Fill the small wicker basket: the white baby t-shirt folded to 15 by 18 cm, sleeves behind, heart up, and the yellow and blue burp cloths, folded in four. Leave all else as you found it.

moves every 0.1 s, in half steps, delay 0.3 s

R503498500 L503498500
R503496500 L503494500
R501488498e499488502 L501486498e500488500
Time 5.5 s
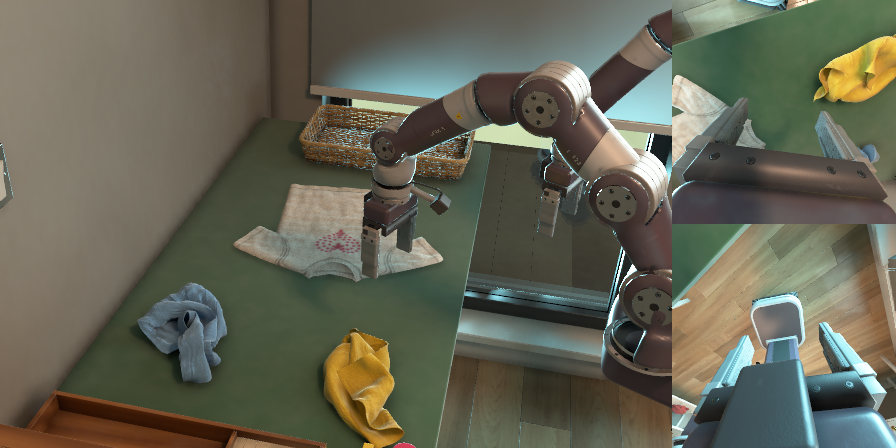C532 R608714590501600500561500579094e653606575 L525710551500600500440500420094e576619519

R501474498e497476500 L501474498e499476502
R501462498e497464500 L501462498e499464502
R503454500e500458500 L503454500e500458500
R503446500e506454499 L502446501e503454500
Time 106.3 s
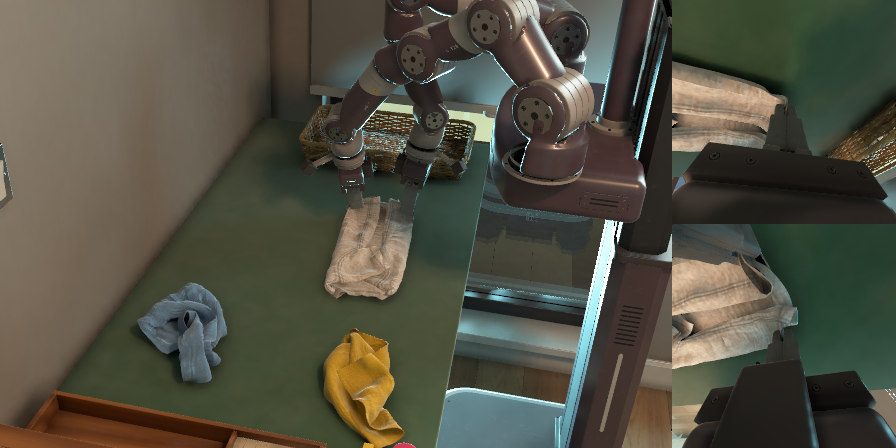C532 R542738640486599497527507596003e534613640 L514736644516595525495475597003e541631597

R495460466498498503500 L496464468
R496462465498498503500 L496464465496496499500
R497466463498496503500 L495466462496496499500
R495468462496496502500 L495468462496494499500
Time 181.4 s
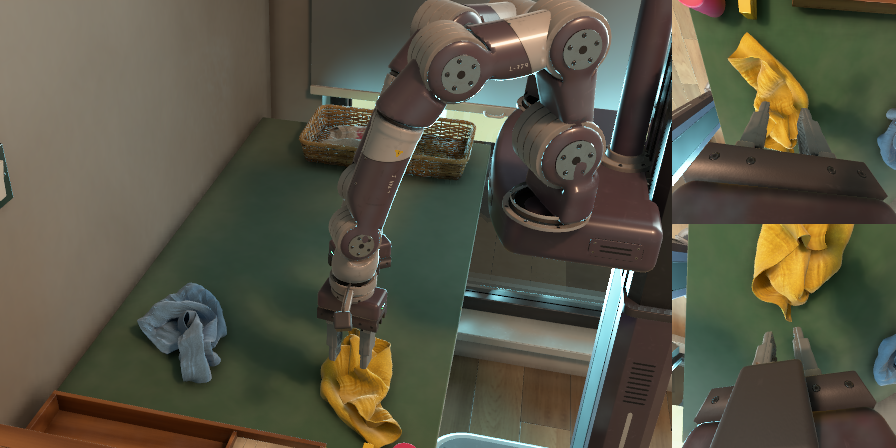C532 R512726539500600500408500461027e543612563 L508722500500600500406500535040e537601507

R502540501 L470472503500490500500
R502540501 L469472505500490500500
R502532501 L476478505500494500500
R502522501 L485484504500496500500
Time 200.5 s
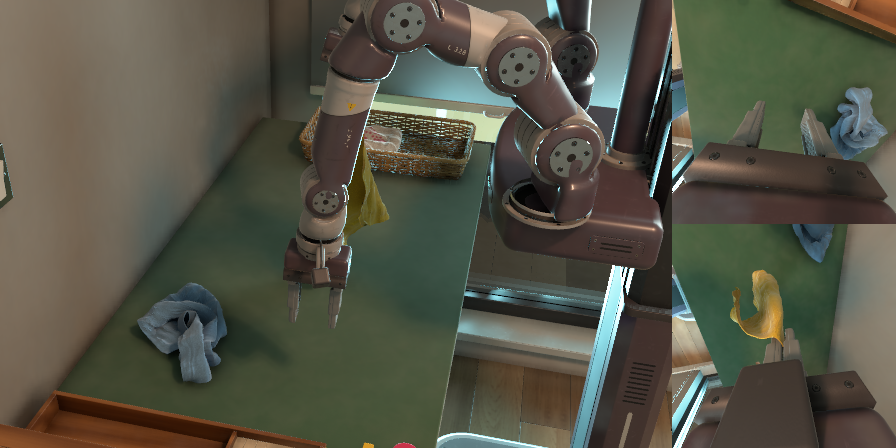C532 R500657593475597496404476510006e572564604 L493709510493600499401493513051e520587511

R485502538503506502500 L499496556506484512500
R483502540502506501500 L503496561508484513500
R483502540502506501500 L505496565511484515500
R485504541502506501500 L506496566514484515500
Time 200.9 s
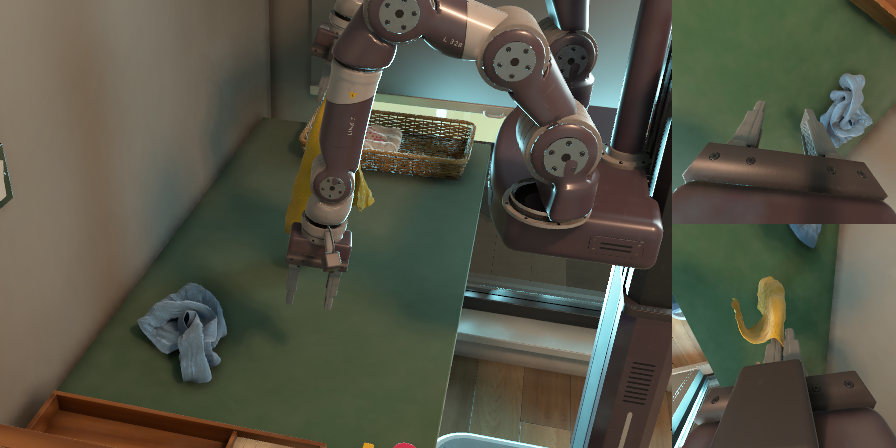C532 R495658601474597498404475515006e569565607 L491710522484599501401484500051e521586519

R485504541503506500500 L512498565515482513500
R483504540503506500500 L514500562517482515500
R486506539502506501500 L514500562518484516500
R485506538502506501500 L516502563519484514500
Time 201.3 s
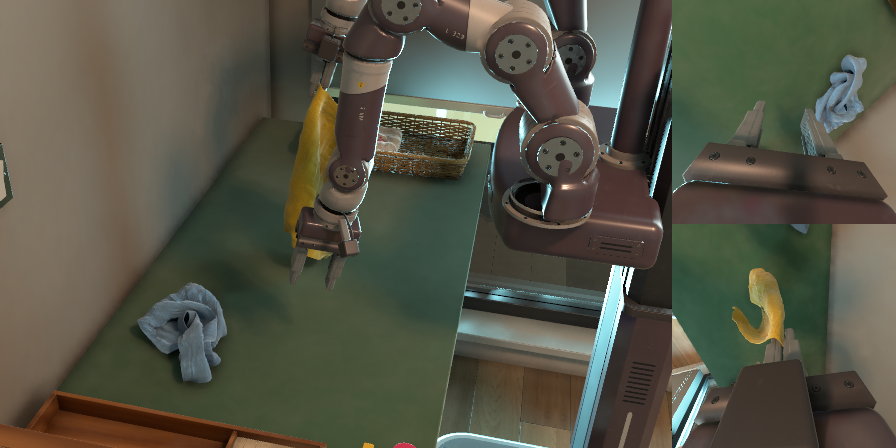C532 R492660610474597500405475518006e566566610 L492709535474596505404474486051e523586527

R487506538502506501500 L517502562522484514500
R487506535502506501500 L518504560525484513500
R490506530 L518504560526486512500
R491504526500504500500 L518504560527488510500
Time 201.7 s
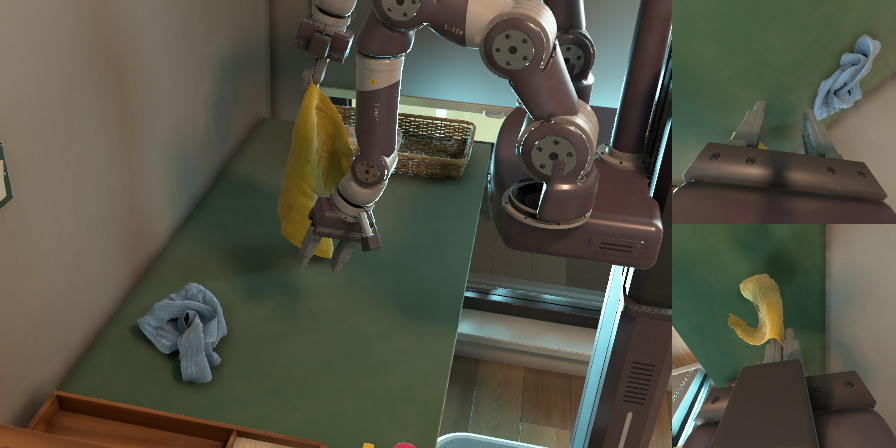C532 R488661619475597502406475522006e562568613 L494710548462592513410467470051e525588536

R493502520500504500500 L518504560529490508500
R495502516 L520504561529490508500
R497500510502502501500 L520504561530490507500
L520504561531492505500
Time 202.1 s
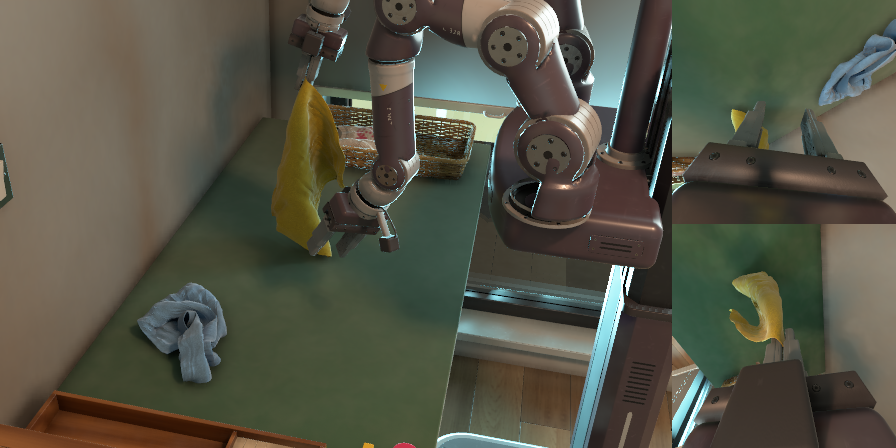C532 R485663625475597503407475525006e559570615 L498711561452584525417467455051e527592544

L520504561531494505500
L521504560530496502500
L521504560532496501500
L521504560532496501500
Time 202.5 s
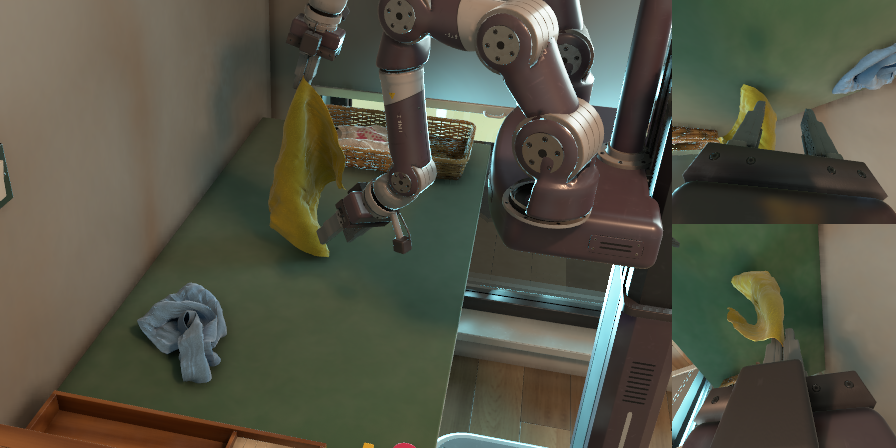C532 R484663627474597504407474526006e558571616 L501712573447577536422473444051e529599553

L521506560532498501500
L521506560532500501500
L520506551530500500500
L516504539523500499500
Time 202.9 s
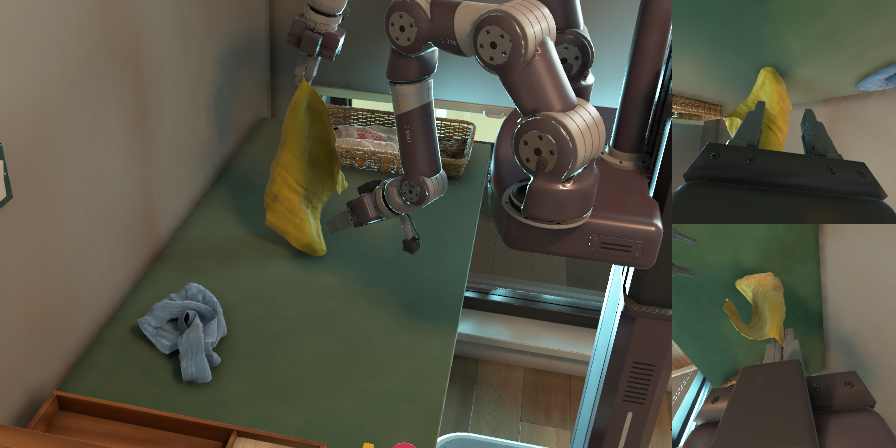C532 R484663627474597504407474526006e558571616 L505713587444565552425487435051e533606561

L511502525514502501500
L506500512507502500500
hold
hold
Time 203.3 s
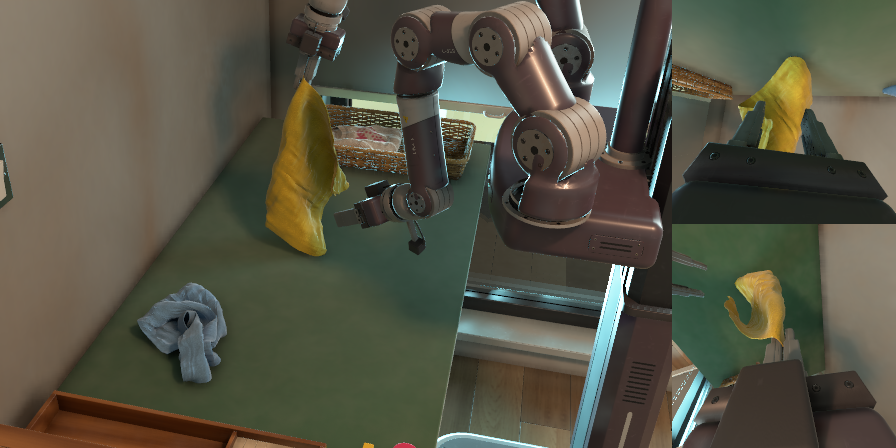C532 R484663627474597504407474526006e558571616 L509714598443554562426499433051e536615567

hold
hold
R502498497 L501498496
R501498496
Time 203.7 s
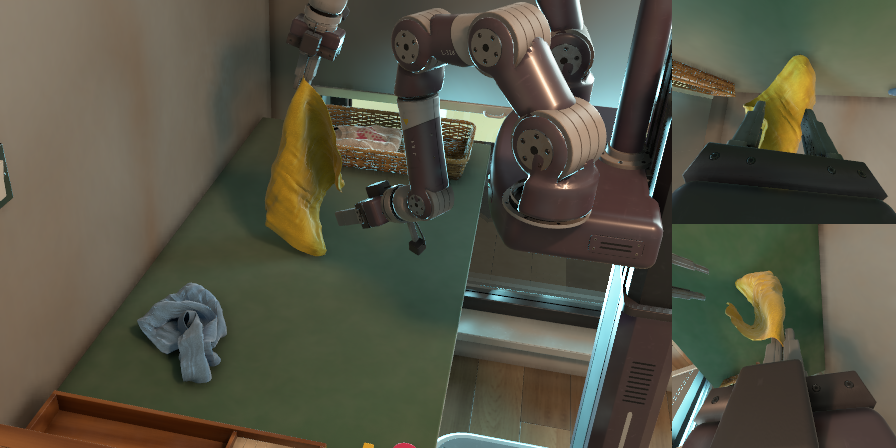C532 R484663627474597504407474526006e558571616 L509715598444553564425500434051e536616567

hold
hold
hold
hold
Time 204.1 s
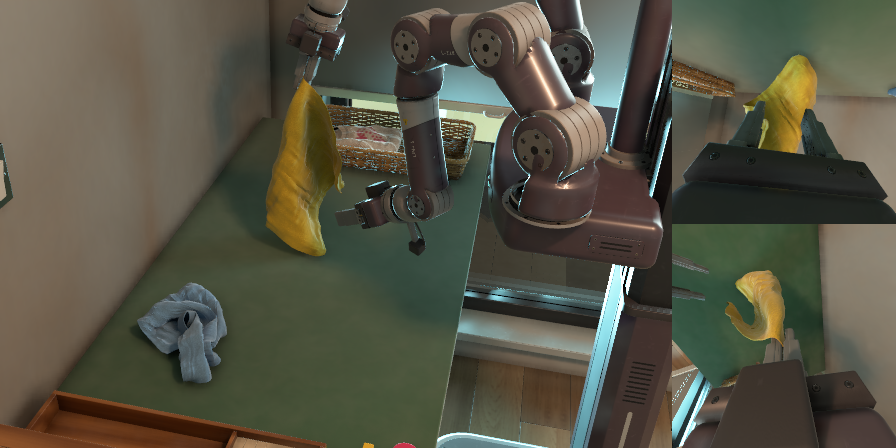C532 R484663627474597504407474526006e558571616 L509715598444553564425500434051e536616567

hold
hold
hold
hold
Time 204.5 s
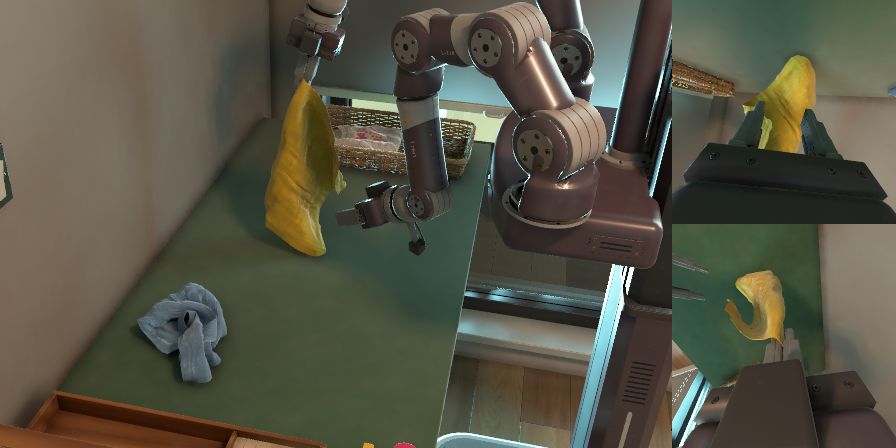C532 R484663627474597504407474526006e558571616 L509715598444553564425500434051e536616567

hold
hold
hold
hold
